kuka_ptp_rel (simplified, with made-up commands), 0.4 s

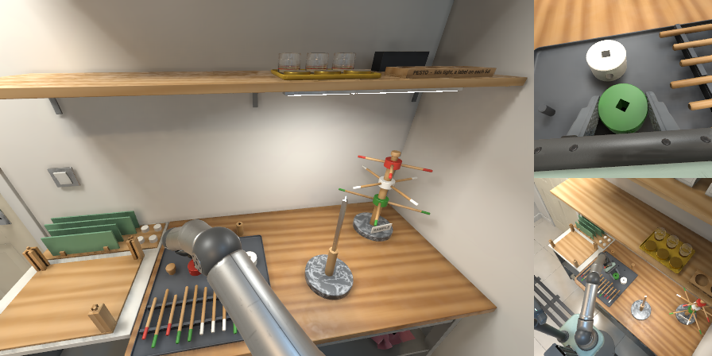R joints -32 65 4 63 -40 90 -36, 581 198 26, -7 -76 -64, -100 9 0, 58. Torso joints 548. Base. Head -9 30. Camera 22 136 724, 85 -13 -51, -15 -99 0

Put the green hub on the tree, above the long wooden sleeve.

PTP_REL {A1 0.46, A2 -3.76, A3 -0.11, A4 2.80, A5 0.00, A6 0.52, A7 -0.89}
GRIP(47.7)
